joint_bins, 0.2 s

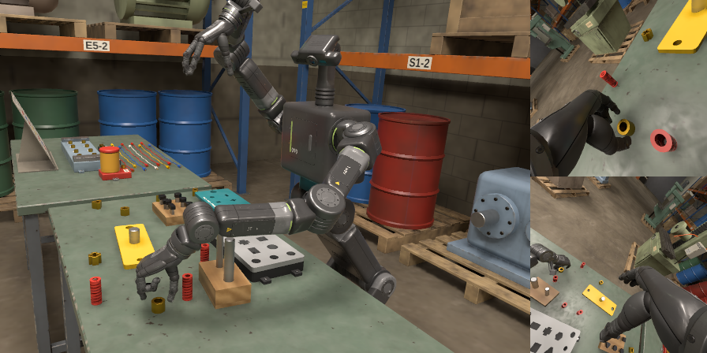R joints 136 2 -81 63 -87 102 -117, 434 59 537, 0 0 -100, 100 0 0, 96, tips 15 -12 123, 21 106 124, 4 106 125, -13 107 122, -28 104 102. L joints 63 33 -49 49 74 -59 -29, 656 294 38, 0 0 -100, -84 54 0, 31, tips 15 -15 125, 15 -78 125, 6 -44 74, -10 -40 66, -21 -39 60. Torso joints 333. Base. Camera 903 1186 589, -49 -83 -27, -87 49 5

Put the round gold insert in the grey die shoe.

128 128 128 128 128 128 128 255 128 128 128 128 128 128 128 128 128 128 128 128 128 128 128 124 128 129 129 128 133 126 58 128 126 128 128 130 128 128 128 128 128 128 128 128 128 128 128 128 128 128
